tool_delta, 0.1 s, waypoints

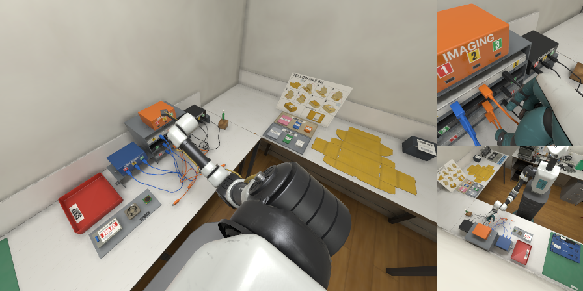R -224 544 565, -53 85 3, 15 7 99, 18, tips 16 24 124, 15 70 125, 6 43 74, -10 40 66, -21 40 59. Base. Head -50 48. Camera 748, 0 75 67, 100 0 0

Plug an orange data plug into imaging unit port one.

R477476504515498476499t500500500i500500500m500500499r500501499l500500500 B500500500 E501500
